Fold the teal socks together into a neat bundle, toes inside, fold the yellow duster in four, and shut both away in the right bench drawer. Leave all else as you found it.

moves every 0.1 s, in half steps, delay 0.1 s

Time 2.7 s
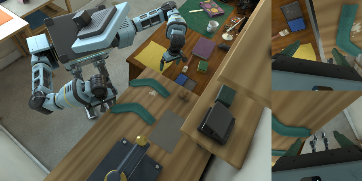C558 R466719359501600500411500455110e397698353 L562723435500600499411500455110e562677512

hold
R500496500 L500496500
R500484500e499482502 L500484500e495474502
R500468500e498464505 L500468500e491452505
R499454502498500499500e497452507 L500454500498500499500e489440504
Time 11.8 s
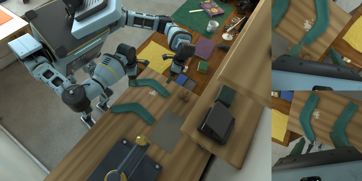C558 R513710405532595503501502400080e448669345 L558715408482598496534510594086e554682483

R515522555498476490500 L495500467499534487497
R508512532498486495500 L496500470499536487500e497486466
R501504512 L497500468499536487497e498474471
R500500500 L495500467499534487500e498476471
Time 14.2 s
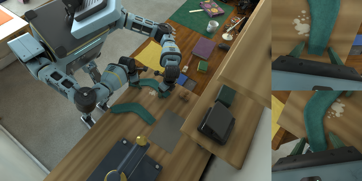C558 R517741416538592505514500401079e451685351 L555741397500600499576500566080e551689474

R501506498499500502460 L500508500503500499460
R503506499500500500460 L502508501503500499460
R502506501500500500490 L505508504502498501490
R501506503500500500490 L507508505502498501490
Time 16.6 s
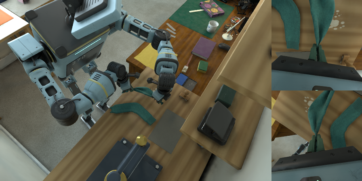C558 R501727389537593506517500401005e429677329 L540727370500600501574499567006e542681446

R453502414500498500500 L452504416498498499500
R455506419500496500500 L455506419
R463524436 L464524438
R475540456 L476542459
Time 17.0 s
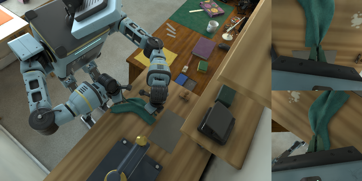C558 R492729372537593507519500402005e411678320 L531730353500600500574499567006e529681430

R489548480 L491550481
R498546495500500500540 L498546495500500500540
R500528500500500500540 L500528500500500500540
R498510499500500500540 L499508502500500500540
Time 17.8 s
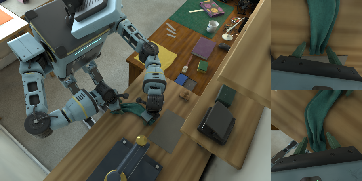C558 R490738369537593507519500402070e408683319 L529739351500600500574499567070e526685427

hold
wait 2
R501472498 L500470500
R499442497500502500500 L498442504498498499500e514466504
R492426488500512504500 L493426516496490494500
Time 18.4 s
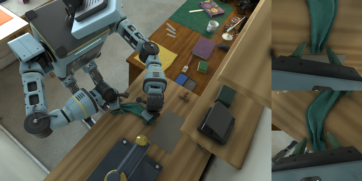C558 R490732369537593507518500402070e408680319 L529732351501600500573500568070e527682428

R484432476502522510503 L487432534497480488504
R480452465503528514500 L483454543496474483500
R477474462504532515500 L480478550497470481500
R476488461504534515500 L479494552498470480500
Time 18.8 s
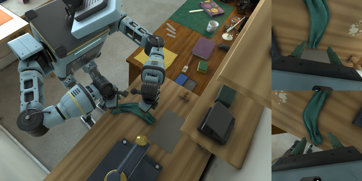C558 R487722363531595503502502400073e407674318 L526722358511599498562495578074e533678434

R474494460504534517500 L479496552496470479505
R476496461504532517500 L479498554496468479500e518480523
R476494461504532515504 L479498554495468481500e517456521
R475494463503534514500 L479496554495470481500e512446516
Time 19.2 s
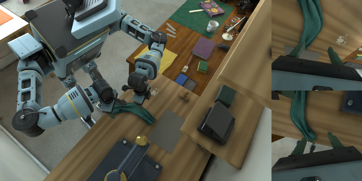C558 R481720354518598499473505404077e403671317 L521722372529596499538490592079e539674441

R473496462503534514500 L479496554496470479504e502444505
R475494463504534515500 L479494554496470479500e496440500
R475494463504534515503 L479496554495470481500e492442499
R475494463502532516500 L479496554495468481500e485440494
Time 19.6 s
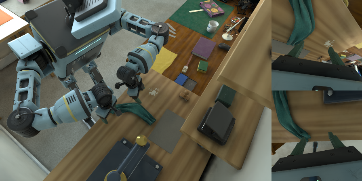C558 R475718345507600499448503414080e400669317 L516721384543590503514489598083e539662442

R478494466503530514500 L476496555495468481505e479436489
R486498481502518510500e494498499 L476496555497470481500e471438485
Re498492499 L476494555495470481500e470448483
R500500500500500500500 L476496555495470481500e467454481
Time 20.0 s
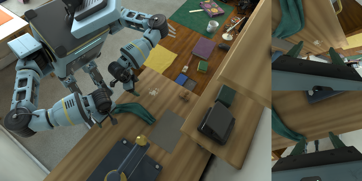C558 R472718341500600500437500423080e399669316 L512720395553584511493492599088e535651441

L475498557495468481504e464462478
L477494553495470481500e463460479
L479496548496474483500e463468479
L487496529498484490500e476476490
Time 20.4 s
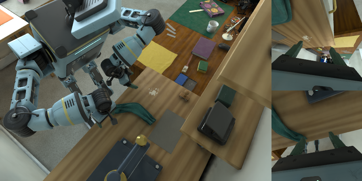C558 R472717341500600500437500423080e399668316 L507720408563575521468500595092e526640435

Le491492496
hold
hold
hold
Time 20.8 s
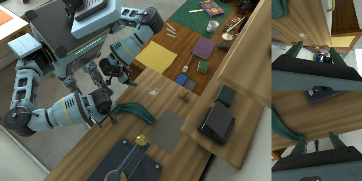C558 R472718341500600500437500422080e399667316 L506720410563574523465500594092e525639435

hold
B500500496
B502499485
B504497469
B505495454
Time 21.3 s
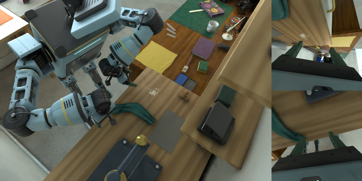C558 R469717339500600500435500424080e393667316 L505719406563574521468500595092e524639429

B506494443
B507493435
B508492431
B508493431
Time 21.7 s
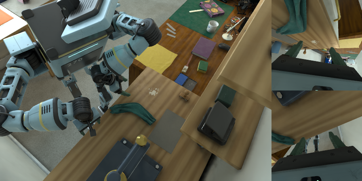C558 R450718329500600500424500435080e374667318 L496719390566574511483500599092e520639411

B507493436
B506494445
B504496457
B503497472
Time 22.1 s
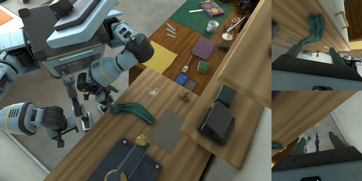C558 R423718319501600500412500453080e344668326 L481719369567574497504500600092e507639384

L502500501500500500500 B501499488
L502500501
hold
hold
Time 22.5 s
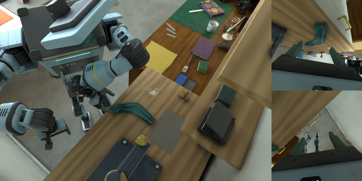C558 R418718319500600500410500456080e342668327 L478719367567574495508500600092e506639382

hold
hold
hold
hold
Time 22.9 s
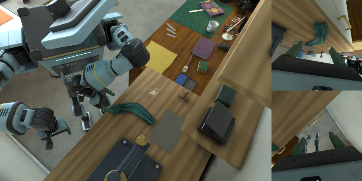C558 R418718319500600500410500456080e342668327 L478719367567574495508500600092e506639382

L497520503500504500500
L494540504500506500500
L500560504500506500500
L507570503
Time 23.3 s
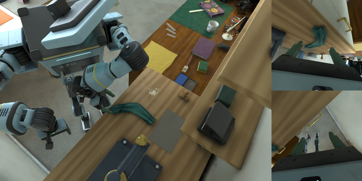C558 R418718319500600500410500456080e342667327 L477725367567574493510500599092e505642380

L508564501500502500500
L504550500
L500536500
L500524500
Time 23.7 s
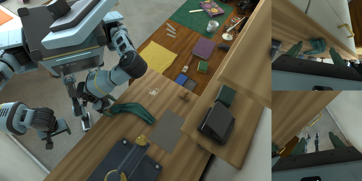C558 R418718319500600500410500456080e342667327 L479739368567574492512500599092e503652376

L500512500
hold
hold
L500500500500500500460
L500500500500500500460
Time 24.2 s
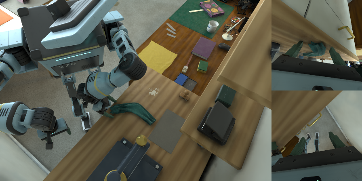C558 R418718319500600500410500456080e342667327 L479740368567574492512500599092e503653376

L500500500500500500460
L500500500500500500460
L500500500500500500460
L500500500500500500490
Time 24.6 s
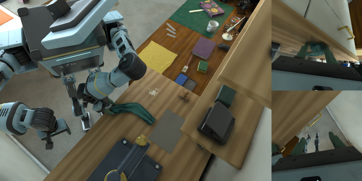C558 R418718319500600500410500456080e342667327 L479740368567574492512500599038e503653376

L500500500500500500490
L500500500500500500490
L500500500500500500490
L500500500500500500494
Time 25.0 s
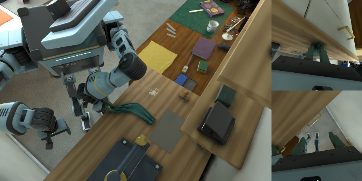C558 R418718319500600500410500456080e342667327 L479740368567574492512500599012e503653376

L500500500500500500494
L500500500500500500494
hold
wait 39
L503490499502500516500e532482516
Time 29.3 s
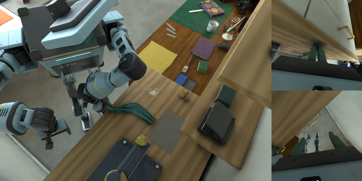C558 R418718319500600500410500456080e342667327 L479740368567574492512500599007e503653376

L507480499503500532500e570470535
L509474500505500537500
L509476500505500537500
L510478498504500537500
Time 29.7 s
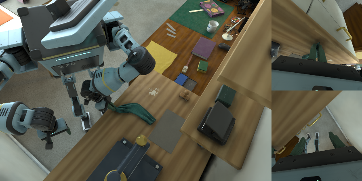C558 R419718319500600500410500456080e342667327 L480736367549587494512500599007e520648385

L512480499503500538500
L514482497505500537500
L518484499505500537500
L520484498504500537500
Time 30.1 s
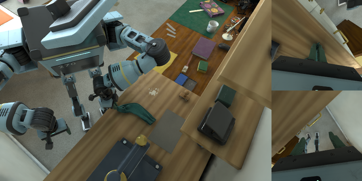C558 R418718319500600500410500456080e342667327 L482732367522597498512500599007e537650399

L520484498504500537500
L521486496505498537500
L525488498505498537500
L528488497504500537500
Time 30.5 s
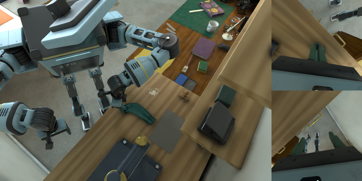C558 R418718319500600500410500456080e342667327 L486729367497600500512500599007e548654410

L527490499504500537500e538528563
L529492498505500537500e529526554
L532496497505500537500
L532500497504500537500
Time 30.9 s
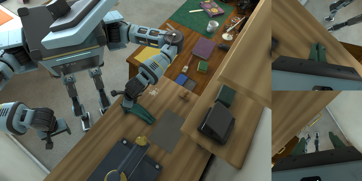C558 R418718319500600500410500456080e342668327 L493726366466594504512500599007e557662426

L532504497504500537500
L532508497505500537500
L532512497505500537500
L532518497504500537500
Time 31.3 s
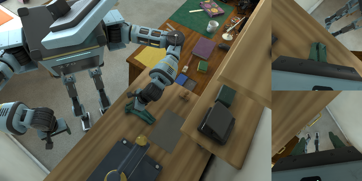C558 R418718319500600500410500456080e342667327 L500727365441581507512500599007e560670432

L533526499504498537500
L529532498504498535500
L525534498503500532540
L514522497501500518540e496518489
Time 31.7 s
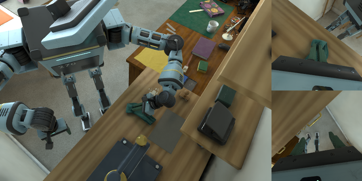C558 R418718319500600500410500456080e342667327 L507732364422562509512500599007e559679432

L504508500499500506540
L500498500500500500536
hold
L500500500
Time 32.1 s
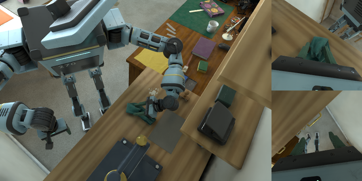C558 R418718319500600500410500456080e342667327 L508734364418557509512500599055e559680432

hold
hold
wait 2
L507476499
L514450497500502500504
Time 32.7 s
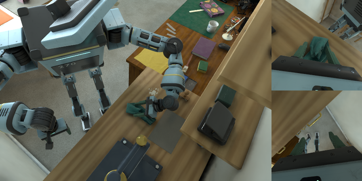C558 R418718319500600500410500456080e342667327 L509732364419557510512500599062e559679432

L526442490497512497500
L534450482496522494506
L536470477497528492500e483480444
L536492477496532489505
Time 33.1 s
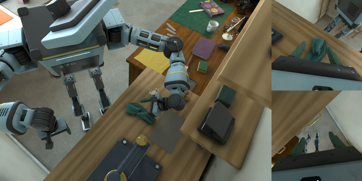C558 R418718319500600500410500456080e342667327 L515722361423561519525502597073e558675426

L534502478496534489500
L534504478496534489506
L535504476496532489500
L535504476496532489506
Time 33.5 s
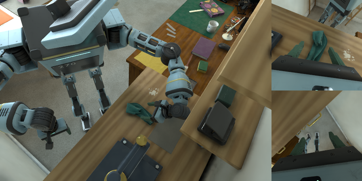C558 R418718319500600500410500456080e342667327 L523722356435568535549502587084e551674412

L536504477494534489500
L534506478493532490500
L528518482497526492500
L522528485499520493500
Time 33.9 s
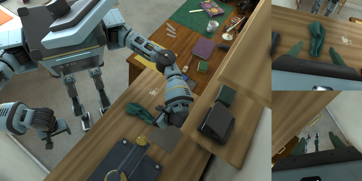C558 R418718319500600500410500456080e342667327 L531724351449573545567501574090e543674400

L512522492500512496500
L505508498499504497503
hold
hold
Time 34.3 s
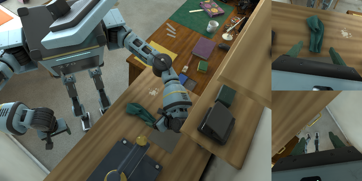C558 R418718319500600500410500456080e342667327 L532727350453574547571500571093e541675398

hold
hold
L494522504e503502503
L490542509
L493552510
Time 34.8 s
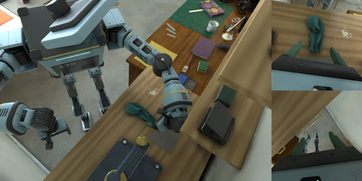C558 R418718319500600500410500456080e342667327 L532729350453574547571500571093e541676398

L498548505
L497538501
L498524499
L499512502
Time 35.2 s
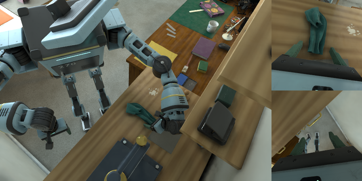C558 R418718319500600500410500456080e342667327 L530739351453574547571500571093e541681398

L500504500
hold
L500504500500500500460
L500504500500500500460
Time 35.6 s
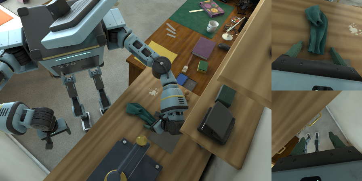C558 R418718319500600500410500456080e342667327 L531740351453574547571500571093e541681398

L500504500500500500460
L498504499500500500460
L499504502500500500460
L501504503500500500490
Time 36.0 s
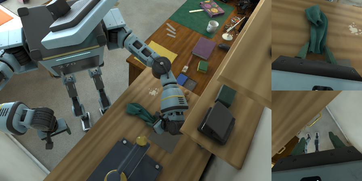C558 R418718319500600500410500456080e342667327 L530740351453574547571500571037e541681398

L501504503500500500490
L499504502500500500490
L498502499500500500490
L498504499500500500493
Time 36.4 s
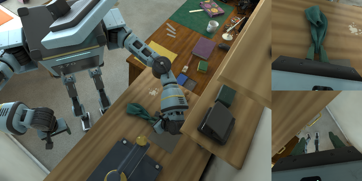C558 R418718319500600500410500456080e342667327 L531740351453574547571500571013e541681398

L499504502500500500494
L499504502
hold
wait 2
L499494502491498490500
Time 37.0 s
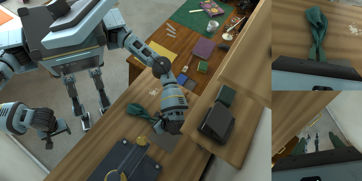C558 R418718319500600500410500456080e342667327 L531740351453575547571500571007e541681398

L498484504481494479500e547456553
L496474505476492474500
L496472505476490474500
L497474503474490474500
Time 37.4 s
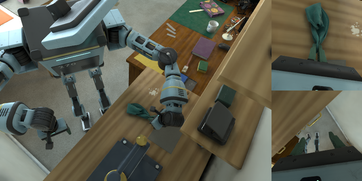C558 R418717319500600500410500456080e342668327 L530735352465588532567499575007e550672410

L494476504476492474500
L490478507479492473500
L490480509479492473500
L491482511479492473500e513468536
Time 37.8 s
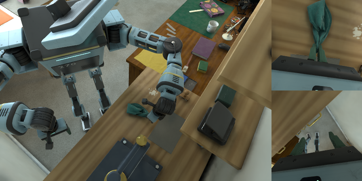C558 R418718319500600500410500456080e342668327 L528731354483598514562500579007e555666420

L488480512479492473500e510468533
L486480511480492471500e508480526
L485484515482490470500e505484519
L484484517482490472500e503484514
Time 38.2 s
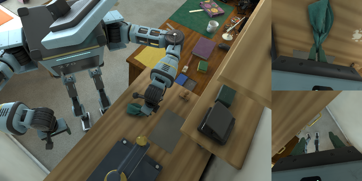C558 R418718319500600500410500456080e342668327 L525728356501600500557499582007e557661425

L483478514480492471500e499476508
L481488518482492470500
L479486517482490470500
L479490519485488469500
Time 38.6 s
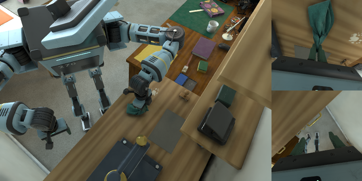C558 R418718319500600500410500456080e342667327 L521724360523596486551500586007e556657427

L477492518485490469500
L475494517485490469500
L473496517485488469500
L469500515485488469500
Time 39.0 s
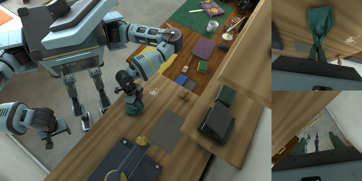C558 R418718319500600500410500456080e342667327 L516722364546586478544500590007e553655420

L467506512488488468500
L466512509489486469500e432494407
Re500494500 L466514509489484469500e415486404
L466518509489484471500e407494409
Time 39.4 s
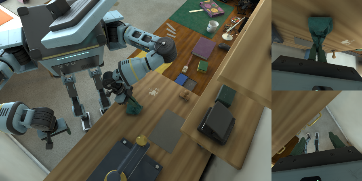C558 R419717318500600500410500456080e342666327 L509724367569568476533499594007e537652397

Re501510498 L469522511490484474540e412504422
L481510505494490484540e443500455
L495506502500496496540
L501498498500500500540
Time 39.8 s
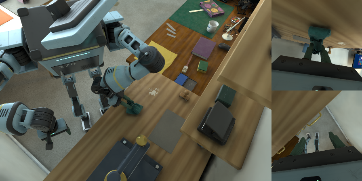C558 R418717318500600500410500456080e342667327 L504727368579557479526500597040e525653387

L502502501500500500531
hold
hold
hold
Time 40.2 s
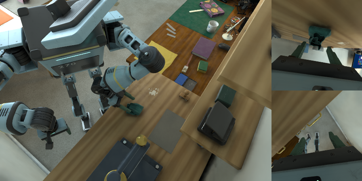C558 R418718319500600500410500456080e342667327 L505727368579557479526500597071e525653387

hold
hold
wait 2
R513500501500516500497 L486478503500500500503e477462497
R524500504500532500493 L472456505501500503500e457426499
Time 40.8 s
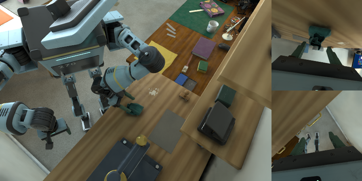C558 R419718319500600500410500457080e342667327 L504727368579557479526500597071e525653387

R528500506500538500500 L469450497501496512497e472418514
R526500505500538500497 L475456487501490522492e501438529
R529502504500536500500 L490476478500486530500e532470536
R530500502500536500496 L501494472501486533495e546494535
